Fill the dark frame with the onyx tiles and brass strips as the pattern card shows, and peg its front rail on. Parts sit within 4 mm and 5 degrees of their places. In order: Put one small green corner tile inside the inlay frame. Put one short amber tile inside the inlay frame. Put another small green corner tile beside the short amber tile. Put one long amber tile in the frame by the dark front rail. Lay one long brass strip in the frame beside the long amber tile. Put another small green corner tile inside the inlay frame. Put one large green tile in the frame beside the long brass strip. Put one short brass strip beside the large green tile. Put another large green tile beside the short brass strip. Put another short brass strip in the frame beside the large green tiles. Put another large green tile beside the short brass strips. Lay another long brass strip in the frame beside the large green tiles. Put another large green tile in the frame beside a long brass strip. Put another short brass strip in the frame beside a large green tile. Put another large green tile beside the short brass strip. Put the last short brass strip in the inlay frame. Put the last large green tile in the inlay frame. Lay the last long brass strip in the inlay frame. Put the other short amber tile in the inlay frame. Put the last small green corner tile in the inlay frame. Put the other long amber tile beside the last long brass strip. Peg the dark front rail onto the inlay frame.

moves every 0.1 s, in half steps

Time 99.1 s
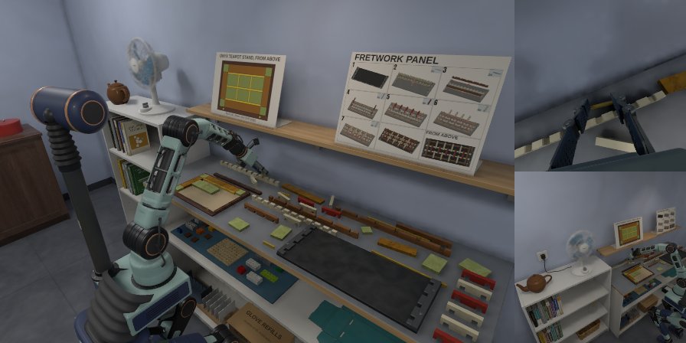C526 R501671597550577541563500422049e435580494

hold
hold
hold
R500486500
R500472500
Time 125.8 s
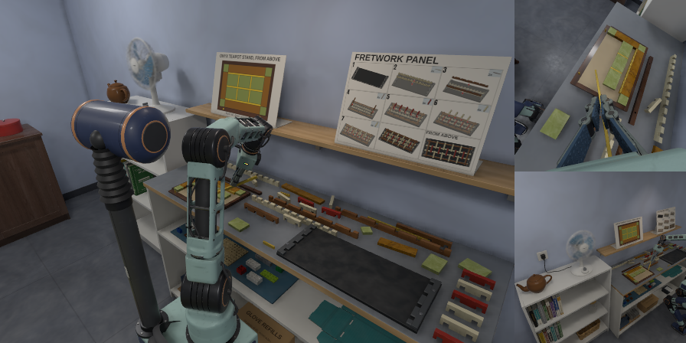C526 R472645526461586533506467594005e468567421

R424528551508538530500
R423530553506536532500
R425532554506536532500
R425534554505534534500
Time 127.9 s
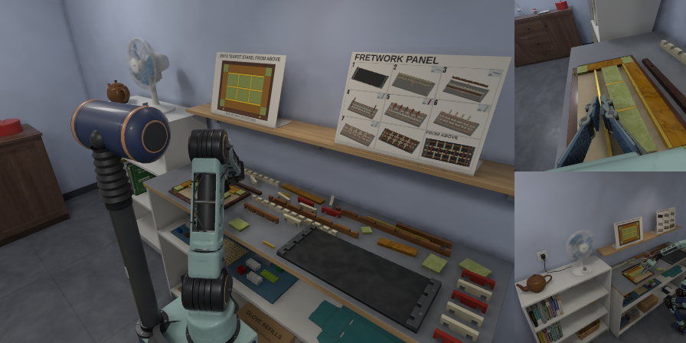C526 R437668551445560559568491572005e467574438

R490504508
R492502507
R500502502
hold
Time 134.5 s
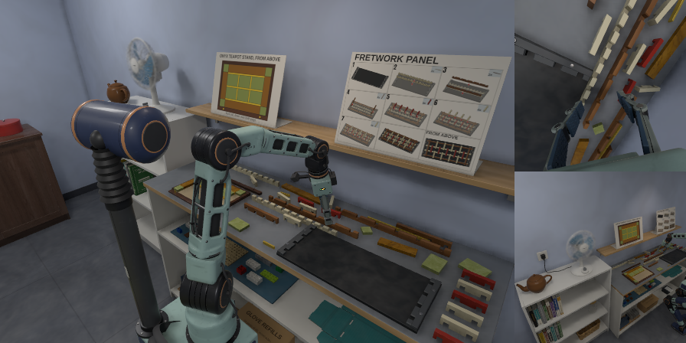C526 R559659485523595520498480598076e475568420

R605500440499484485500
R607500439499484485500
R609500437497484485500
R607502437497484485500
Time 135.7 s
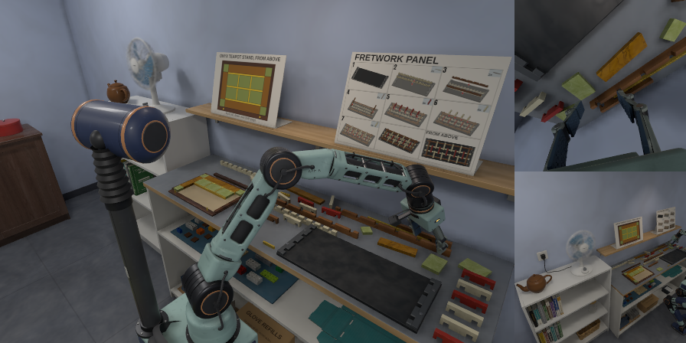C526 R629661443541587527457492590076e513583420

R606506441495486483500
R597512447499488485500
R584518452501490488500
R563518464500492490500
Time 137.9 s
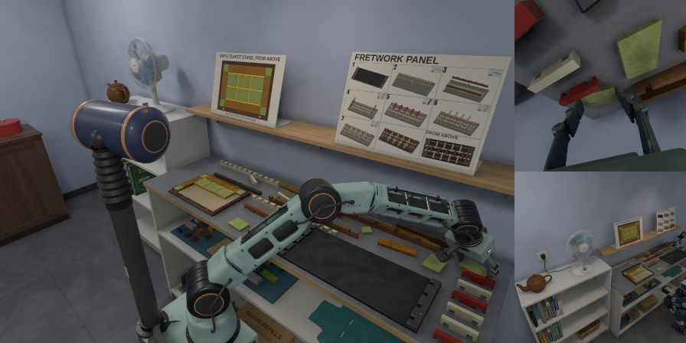C526 R655673429549582530448500586076e533600411

hold
hold
R500500500500500500482
hold
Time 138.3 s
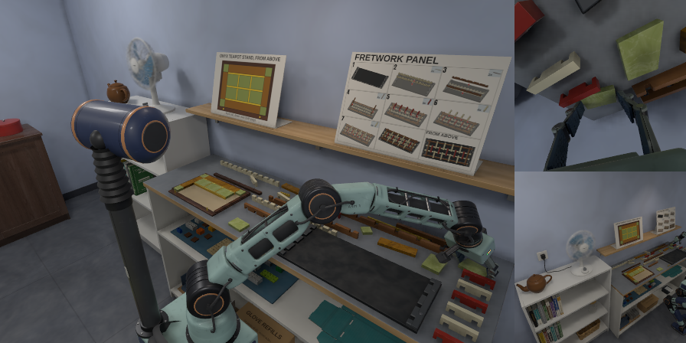C526 R655673429549582530448500586072e533600411

hold
hold
hold
hold
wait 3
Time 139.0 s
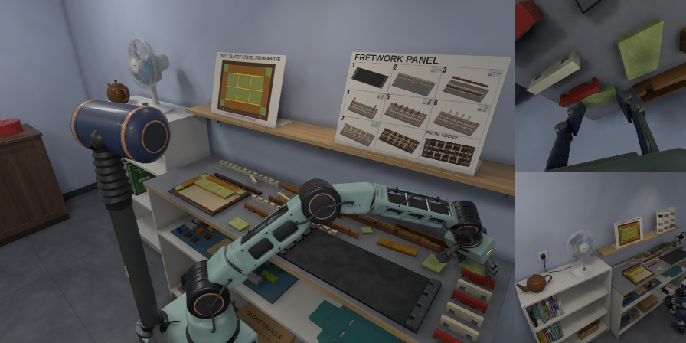C526 R655673429549582530448500586069e533600411

Re498496489
Re498494479
Re499496475
Re499498475
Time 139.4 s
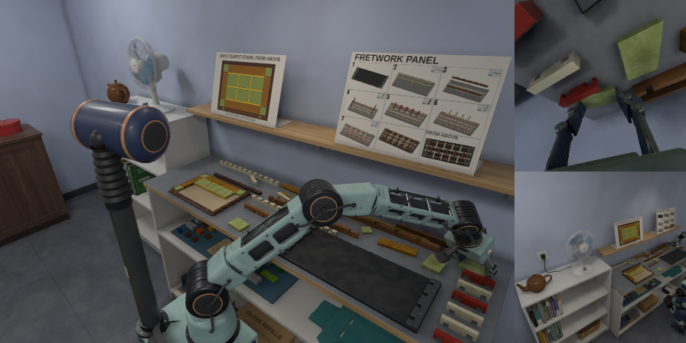C526 R655673429549582530449500586069e533599408

R500490500e498496479
R500476500e496494489
R500462500e495492497
R497460504e492492500
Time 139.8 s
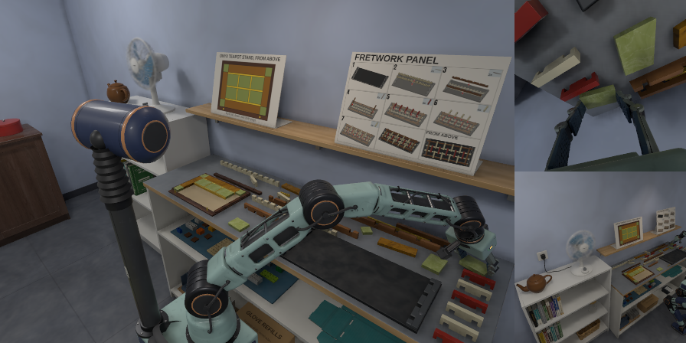C526 R655670429549582530448500586069e532598405

R475462519
R445464538
R417470556
R398482566498498500500
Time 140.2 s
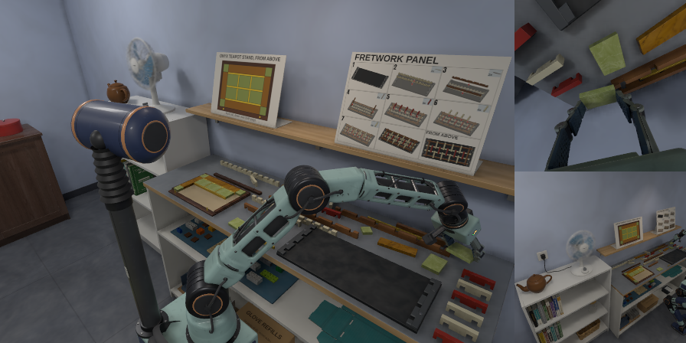C526 R647662434550581530449500586069e522588408

R393492572
R390496575498496500500
R391498573
R388500575500498500500
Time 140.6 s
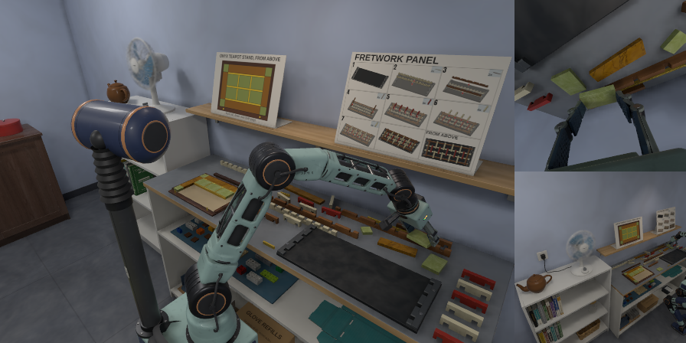C526 R621660453551581530447502585069e503575412

R391498573500498500500
R390500575500496502500
R390500575
R395500574498496502500
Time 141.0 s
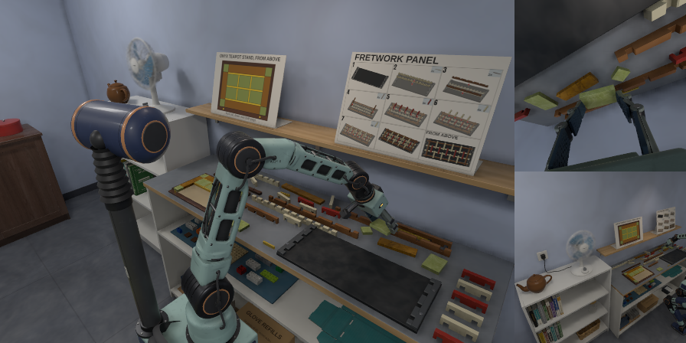C526 R596660470551581531446502584069e486569414

R395498574498496502500
R392498575497496504500
R394498578497498505500
R397498581495498505500
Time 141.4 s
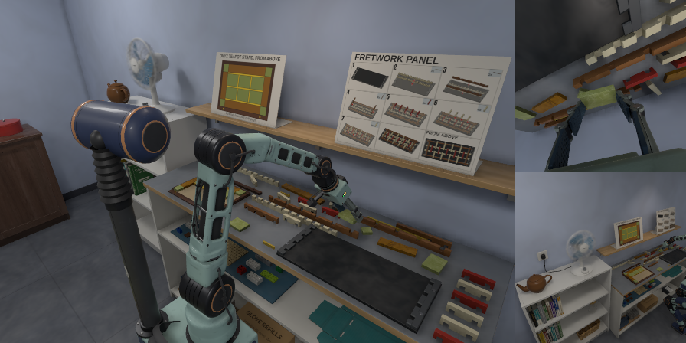C526 R576659485549582530443504582069e476567414

R398498579494498507500
R394498578494498507500
R389498573497496505500
R388500568499496504500
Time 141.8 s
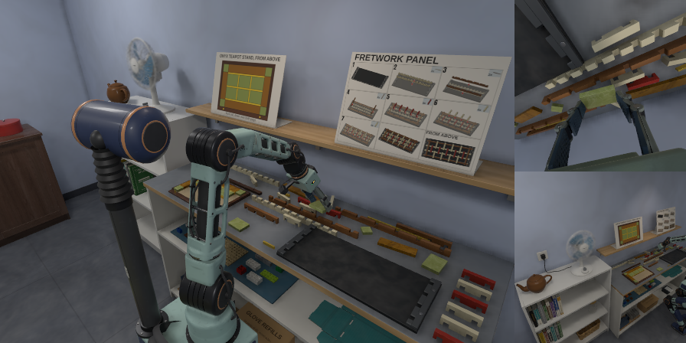C526 R553659502546585527442505581069e471566416

R385500562501496504500
R384500557502494502500
R381500553504494503500
R379502550504494503500
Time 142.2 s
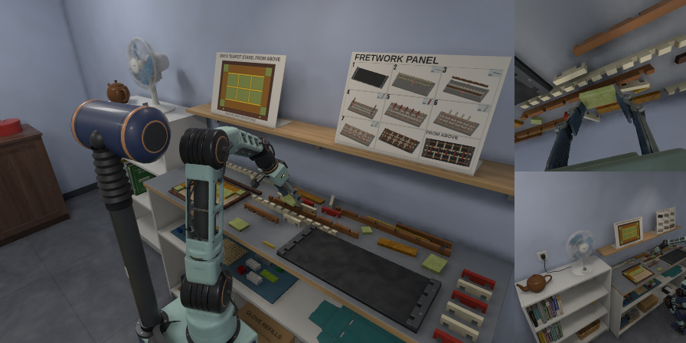C526 R524659517543585530439503579069e467566418

R380502544506494501500
R375502541508492500500
R376500544508492500500e472504515
R379500550504494501500e469508530
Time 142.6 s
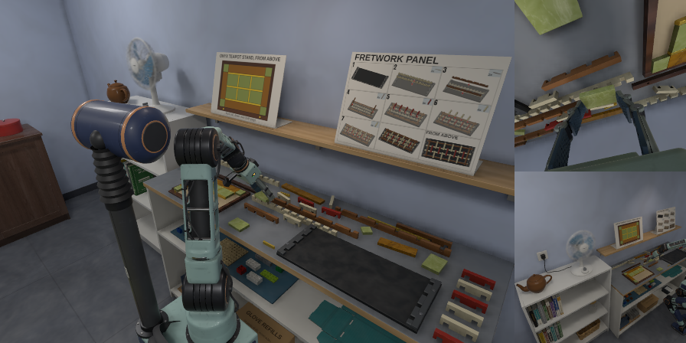C526 R497659527542583536435499576069e462567420

R378502554502496500500
R378500554502496498500
R380500555502494498500
R380500556500494498500
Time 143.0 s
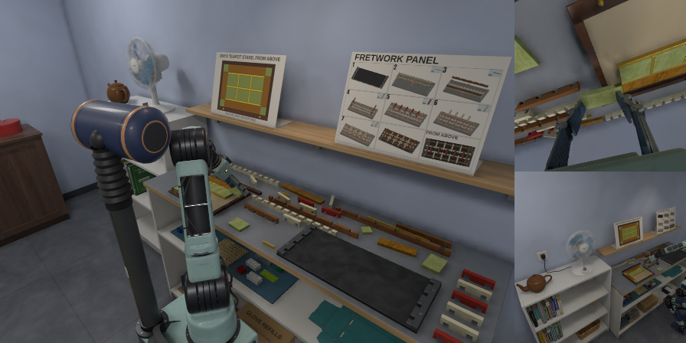C526 R470659540541583538433499574069e455570430

R380502556500494498500
R378502554502494498500
R380502555502494498500
R382504555502494498500
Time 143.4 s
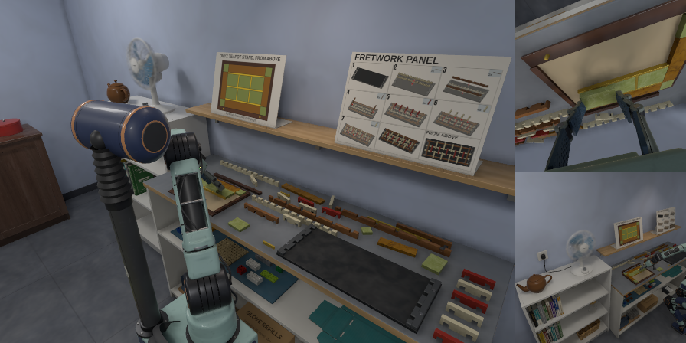C526 R444660552541582540430501572069e445578444

R389512550502494498500
R405518543502494500500
R427520534
R450518524502496500500
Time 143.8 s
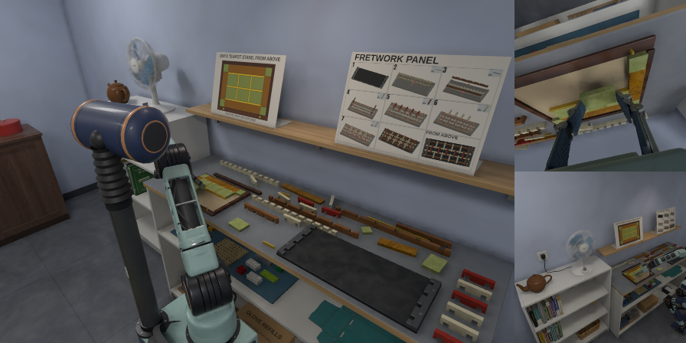C526 R423664562540582541428501569069e435590455

R473510513
hold
R500498500
hold
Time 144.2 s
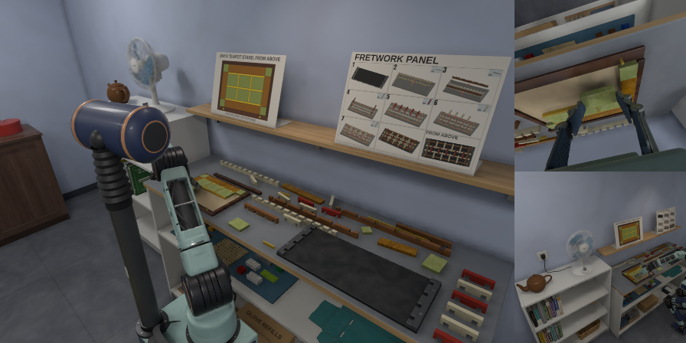C526 R419665563540581542427500568069e433592457

R500500500
R500510500
R500520498
R500522498
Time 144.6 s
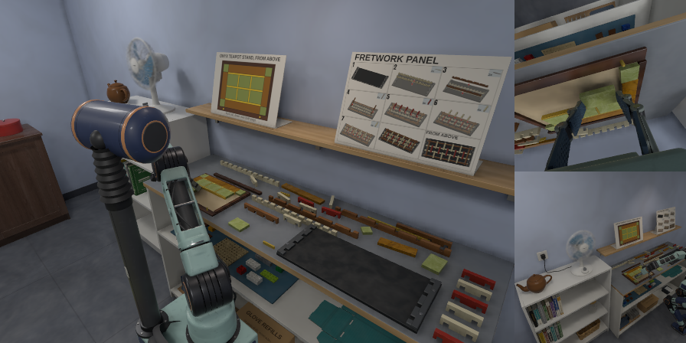C526 R419668563540581542427500569069e432593457

R500516498
R500512500
R500508500
R500506500
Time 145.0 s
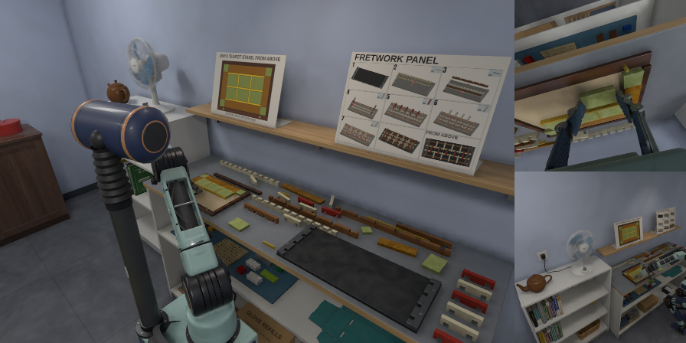C526 R419670563540581542427500568069e432593457

hold
hold
R500504500500500500510
R500504500500500500507
R500502500
